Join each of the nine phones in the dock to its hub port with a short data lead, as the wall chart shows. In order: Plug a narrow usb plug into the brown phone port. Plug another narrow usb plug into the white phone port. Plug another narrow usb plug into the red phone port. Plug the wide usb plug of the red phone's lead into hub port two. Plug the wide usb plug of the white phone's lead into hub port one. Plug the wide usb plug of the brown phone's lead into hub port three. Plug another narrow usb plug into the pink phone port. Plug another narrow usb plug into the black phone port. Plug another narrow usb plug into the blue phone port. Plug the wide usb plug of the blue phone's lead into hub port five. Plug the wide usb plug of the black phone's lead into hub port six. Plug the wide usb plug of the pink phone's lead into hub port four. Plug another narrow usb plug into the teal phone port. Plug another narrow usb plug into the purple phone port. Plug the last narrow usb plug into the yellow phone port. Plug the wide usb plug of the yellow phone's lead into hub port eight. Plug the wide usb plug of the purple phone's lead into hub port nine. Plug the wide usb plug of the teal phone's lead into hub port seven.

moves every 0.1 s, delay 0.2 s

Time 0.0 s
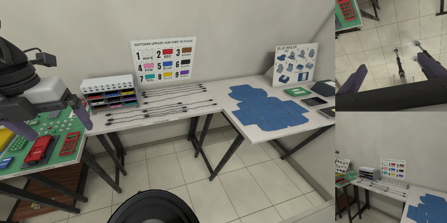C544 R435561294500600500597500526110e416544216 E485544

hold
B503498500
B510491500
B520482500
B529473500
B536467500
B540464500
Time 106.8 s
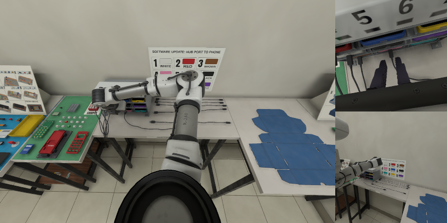C549 R431634369501588548600500498020e519563334 E500549

R565496497500517500500e546492480
R569503499500518500500e549494476
R569504499500518500500e545496474
R569504498501518499500e543497472
R569504498501519499500e541498470
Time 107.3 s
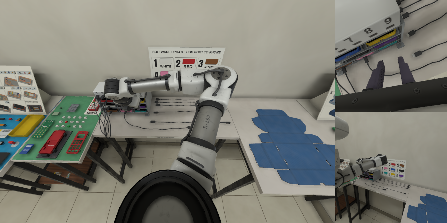C549 R457625365510589544597501475030e540557325 E500549

R569503499501520499500e538497468
R569503499501521499500e535498467
R568503498500521499500e532499467
R568502497500522499500e530499466
R568502497500522499500e527499466
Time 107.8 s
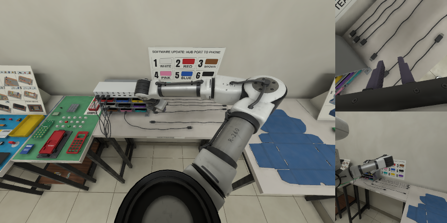C549 R493627364526588539582502443030e561555308 E500549

R568502497501522499500e523499467
R568502498501522499500e520501469
R568502497500522499500e517501471
R568503497500522499500e514501474
R568502497500522499500e512501476
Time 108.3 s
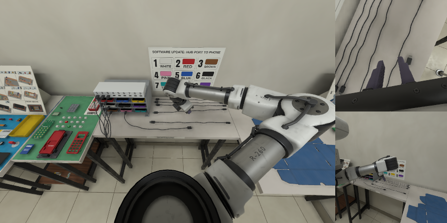C549 R529628363540588527554502416030e574556291 E500549

R567502496500522499500e509501480
R564503496500521499500e508504483
R560505497500519499500e506506488
R552509498501515499500e505508492
R544513499501510499500e504509495
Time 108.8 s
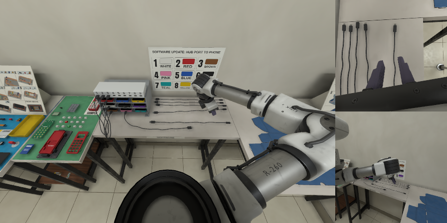C549 R564629361548587509517501401030e580557279 E500549

R537518499500506499500e504511496
R532521500500503500500e504514496
R526521500500502500500e503513498
R519517500
R512512500
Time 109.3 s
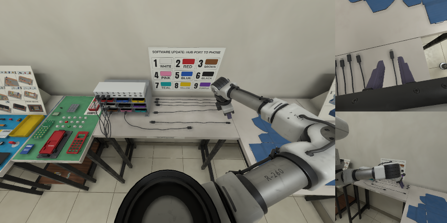C549 R587637361549587501499501400030e582562276 E500549

hold
hold
hold
hold
R498510500500501499494
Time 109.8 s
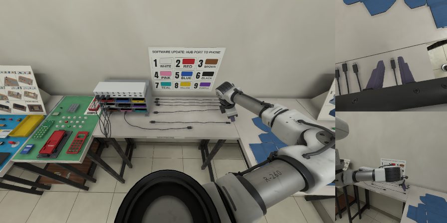C549 R592642361549587500498501400030e583565275 E500549

R497520501499502499500
R497524501499502500500
R498520501e499509505
R499517500
R500514500
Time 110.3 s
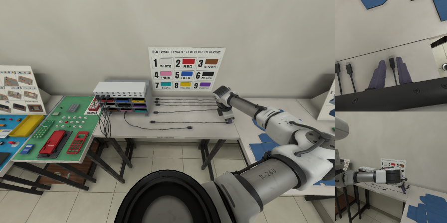C549 R591650361550587498496500400024e583569277 E500549

R500509500
R500503500500500500476
hold
hold
hold
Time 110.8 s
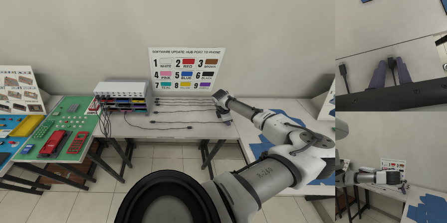C549 R591654361550587498496500400024e583572279 E500549

hold
hold
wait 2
R500486501500497500500
R500468502500493500500e502479489
R499448504501487499500e501466485
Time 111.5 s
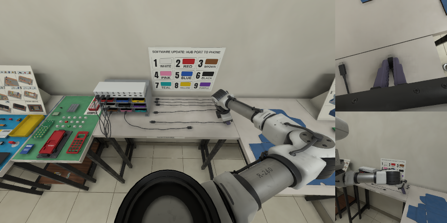C549 R591654361550587498496500400011e583572279 E500549

R498437506500481498500e500461480
R496434510500474497500e499462477
R495436514501470496500e498466475
R493442516502467496500e498472475
R492448518502466496500e502489475
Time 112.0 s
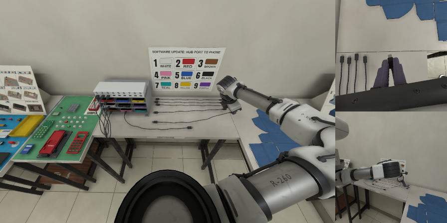C549 R590628364551585513524500403011e583556270 E500549

R491452519503466496500e505502476
R491454519504466496500
R490453518505466496500
R490452517505466497500
R489452517505466497500e502504491
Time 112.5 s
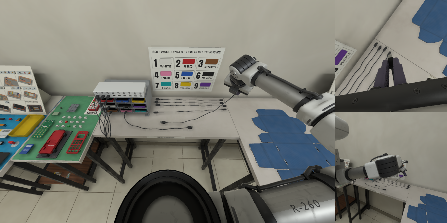C549 R586601373539581544575500434011e583550258 E500549

R489453516506467498500e502506497
R489455513506469499500e503510502
R490458510505471499500e503513508
R490460507504474499500e501510513
R490461505504476500500e500508516
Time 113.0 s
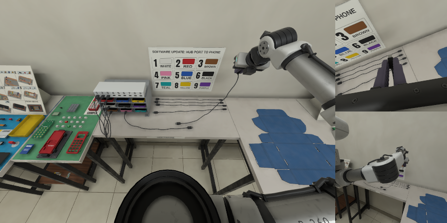C549 R580576381508575566599500487011e585553254 E500549

R490461503504477500500e498502518
R489461502504476500500e496499521
R486464500503476500500
R483470498502476501500
R478480496500475500500
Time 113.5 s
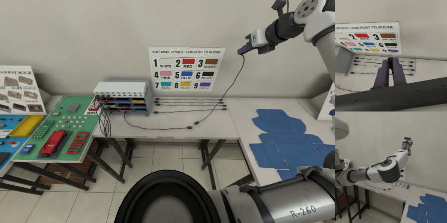C549 R575555383478570568595500532011e584556263 E500549

R471491494499473499500e492497526
R462505492497470497500e492500525
R454517490496468495500e492501523
R447526489496468493500e492504523
R443529489496470493500e492506522
